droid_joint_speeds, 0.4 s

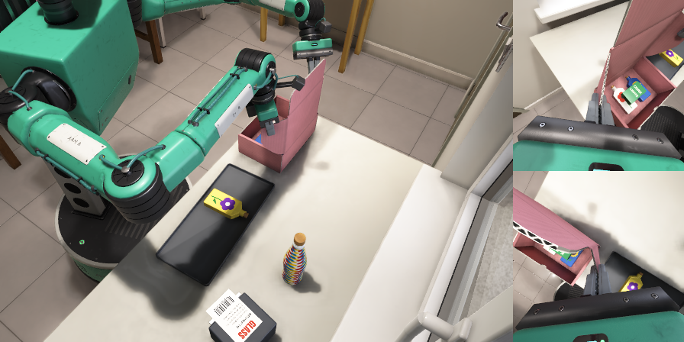R joints 99 27 -87 99 90 -88 47, 604 -51 917, 19 8 -98, 42 -91 0, 2. L joints 78 50 -70 92 102 -64 -29, 690 205 891, 27 -61 -74, -91 -41 0, 2. Torso joints 464. Base. Camera 724 -764 1651, -13 61 -78, 97 23 2

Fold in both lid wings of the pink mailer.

[0.06, -0.17, -0.07, 0.00, -0.11, -0.13, 1.10, 0.96, 0.06, 0.13, -0.17, 0.60, -0.99, 0.27, 1.64, 0.96, 0.001, 0.000, 0.000, 0.000]
